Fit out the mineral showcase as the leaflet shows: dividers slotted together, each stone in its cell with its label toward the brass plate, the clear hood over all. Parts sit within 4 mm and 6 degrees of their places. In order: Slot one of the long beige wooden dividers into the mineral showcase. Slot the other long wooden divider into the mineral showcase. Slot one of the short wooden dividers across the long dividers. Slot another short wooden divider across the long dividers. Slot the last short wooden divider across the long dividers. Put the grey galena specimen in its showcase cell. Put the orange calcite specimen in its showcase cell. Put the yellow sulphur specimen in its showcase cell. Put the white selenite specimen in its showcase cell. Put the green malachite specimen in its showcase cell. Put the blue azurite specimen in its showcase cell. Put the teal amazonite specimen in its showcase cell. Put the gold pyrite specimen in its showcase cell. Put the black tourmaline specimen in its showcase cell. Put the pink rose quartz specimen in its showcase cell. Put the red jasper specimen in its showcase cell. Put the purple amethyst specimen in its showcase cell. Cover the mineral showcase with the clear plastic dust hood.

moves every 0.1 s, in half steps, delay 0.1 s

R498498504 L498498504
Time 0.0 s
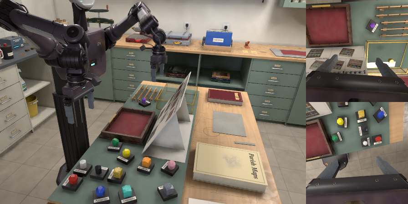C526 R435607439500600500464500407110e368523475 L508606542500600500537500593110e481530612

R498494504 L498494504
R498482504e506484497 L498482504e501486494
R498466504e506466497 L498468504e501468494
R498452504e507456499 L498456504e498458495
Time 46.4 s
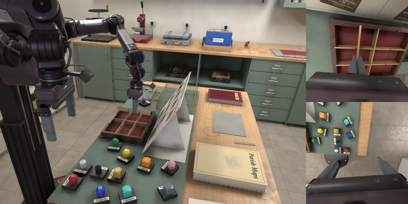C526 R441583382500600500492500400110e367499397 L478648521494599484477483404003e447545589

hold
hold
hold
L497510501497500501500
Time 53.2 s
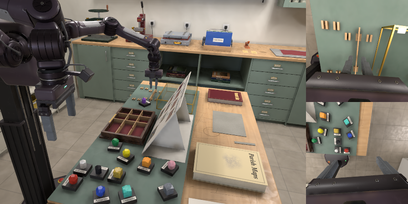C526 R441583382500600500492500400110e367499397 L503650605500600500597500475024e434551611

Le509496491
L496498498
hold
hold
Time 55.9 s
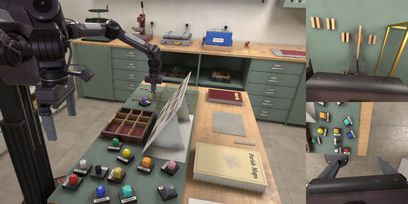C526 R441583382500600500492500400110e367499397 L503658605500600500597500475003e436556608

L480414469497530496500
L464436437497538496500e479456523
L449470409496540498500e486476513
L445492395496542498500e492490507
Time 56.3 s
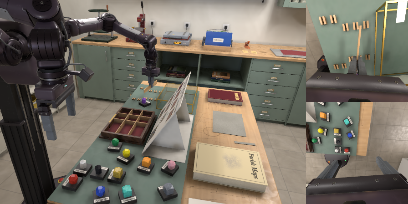C526 R441582382500600500492500400110e367498397 L498643594503600498588497453003e430546615

L446500393497542496500
L449500393496540498500
L451500389495540497500
L455500389495542497500
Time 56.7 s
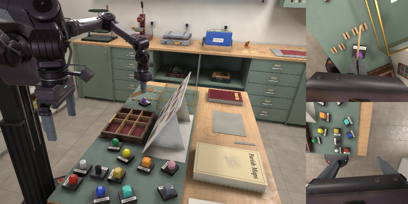C526 R441583382500600500492500400110e367499397 L487643570504600495569494428003e429545616

L458500388496542500500e534494462
L462500386496540500500e540494451
L466498383494540499500e540498442
R497500501 L469498385494542499500e541498433
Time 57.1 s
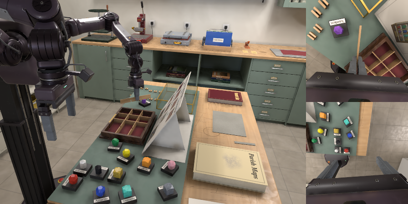C526 R441583382500600500492500400110e367498397 L478643544503600491543490410003e436544608

L474494385494542499500
L478494386496540500500
L479496384496540500500
L483494384494540499500
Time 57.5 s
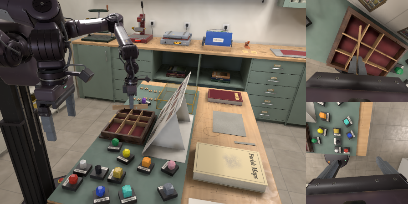C526 R441583382500600500492500400110e367499397 L473643518499599487512487402003e445544592

L487496390494540499500
L488510409495534502500
L491520429496528500500e510510428
L494526460497518501500
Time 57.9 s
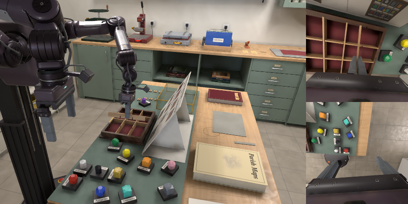C526 R441583382500600500492500400110e367499397 L471644495495599484484483403003e450545573

L495526488497510501500
L497516501498504499500
hold
hold
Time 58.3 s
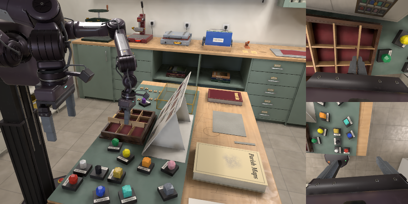C526 R441583382500600500492500400110e367499397 L470648491493598483477482404003e451548566

hold
L499512502
L498522504500502500500
L497518505
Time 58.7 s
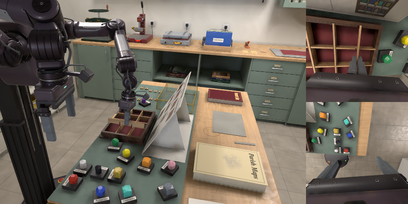C526 R441583382500600500492500400110e367499397 L470650491493598484477483404003e451548566

L500508504500498500500
L499502506500496500500
L499502506502496501500
L503504504
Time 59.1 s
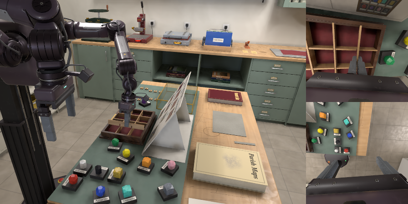C526 R441583382500600500492500400110e367499397 L470652492494598483477482404003e451550566

L504504500500500500500
L504502502499500497500
L503500504499502497500
hold
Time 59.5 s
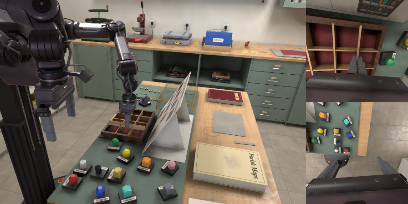C526 R441583382500600500492500400110e367499397 L471653491493598484477483404003e451550565

L502502505500504496500
L502502505506502494500
L500502504513500493500
L499506502520500493500
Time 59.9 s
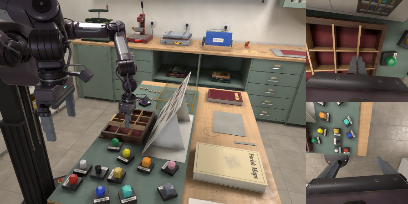C526 R441583382500600500492500400110e367499397 L471653492496599487475486404003e451550564

L497508501524500493500
L497506501516500495500
L497506501
L496506503
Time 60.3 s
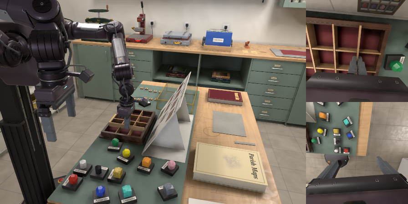C526 R441583381500600500492500400110e367499397 L471655491500600500476500403003e451550554

L496506503
L497504501
hold
hold
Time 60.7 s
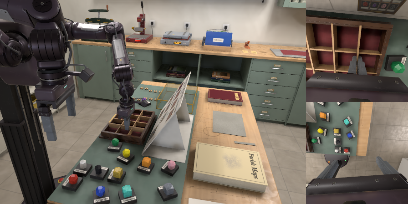C526 R441583382500600500492500400110e367499397 L471657491499600500475500403003e451550553

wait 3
L496498503
hold
L498498504
hold
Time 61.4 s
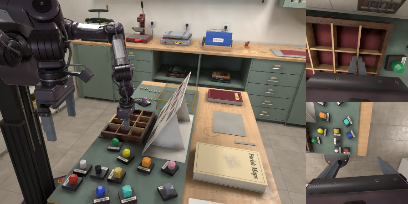C526 R441583382500600500492500400110e367499397 L471657491499600500475500403003e451550553

hold
L498504504
L498510504
L496510503
hold
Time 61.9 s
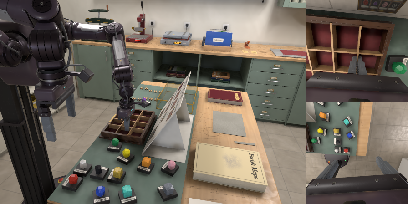C526 R441583382500600500492500400110e367499397 L471658491499600500475500403003e451551553

L498502504
hold
hold
hold
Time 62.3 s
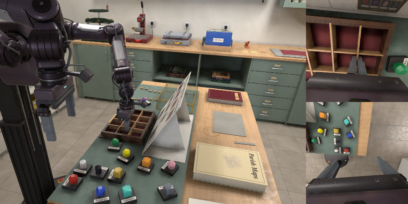C526 R441583382500600500492500400110e367499397 L471658491500600500475500403003e451552553

L498500504501500498510
hold
L497500501500500500500
hold
hold
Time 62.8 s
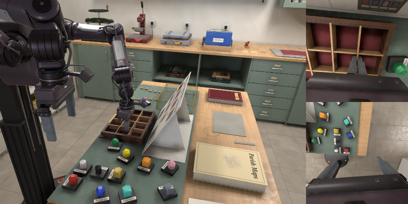C526 R441583382500600500492500400110e367499397 L471658491500600500476500403005e451552553

hold
L498494504
L498476504
L500456509500500500537
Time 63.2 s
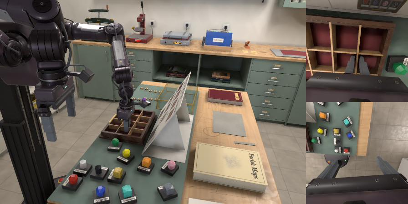C526 R441583382500600500492500400110e367499397 L470658492500600500475500403013e451552553

L499442543
L502440581e501450578
L502456610500498500500
L500476625
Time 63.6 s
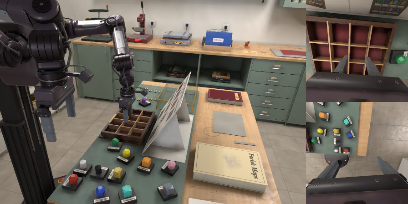C526 R441583382500600500492500400110e367499397 L471646503500600500476500403050e451543564

L501484628
L502486626
L501486628500498500500e461484602
L502484626e453482595
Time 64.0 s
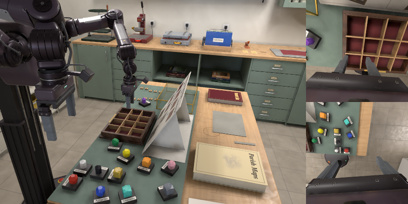C526 R441583382500600500492500400110e367499397 L472642532500600500476500403050e446538589

L502484626e448488588
L499486623e443504583
L501488607e447516572
L501490590
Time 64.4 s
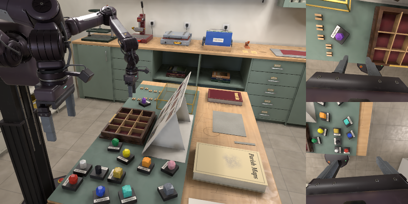C526 R441583382500600500492500400110e367499397 L472639559500600500477500403050e433536610

L500492564
L500494538
L499496518
hold
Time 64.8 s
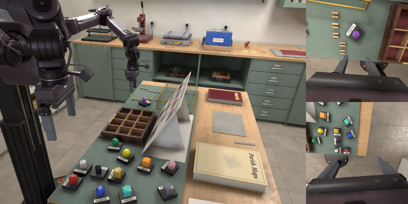C526 R441583382500600500492500400110e367499397 L472638571500600500477500403050e425538619

hold
hold
L497500501
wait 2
L500500500
hold
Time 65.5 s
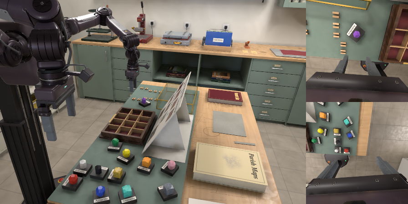C526 R441583382500600500492500400110e367499397 L472638571500600500477500403050e424538619

hold
hold
hold
R496500498501502498500
R494500490502502496500
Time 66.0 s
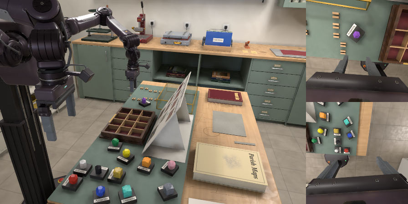C526 R441583382500600500492500400110e367499397 L472638571500600500477500403050e425538619

R492502482503504495500
R490506476505506491500
R489510474507508490500
R488516468508510489500
